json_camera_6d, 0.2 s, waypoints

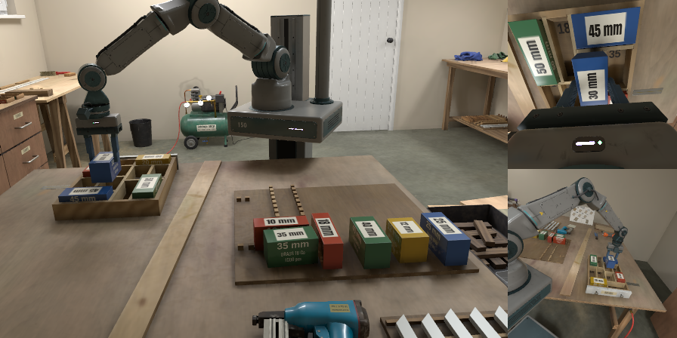R -421 -32 1191, 3 94 33, -100 4 -4, 56. Base. Camera 485, -3 -94 -34
{"arm": {"position": [-0.421, -0.032, 1.191], "rotation": [0.049, 0.333, -0.942, -0.998, 0.042, -0.037], "gripper": 0.056}, "base": [0.000, 0.000, 0.000]}

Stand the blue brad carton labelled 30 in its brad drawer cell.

{"arm": {"position": [-0.421, -0.027, 1.199], "rotation": [0.040, 0.332, -0.942, -0.999, 0.033, -0.031], "gripper": 0.045}, "base": [0.000, 0.000, 0.000]}
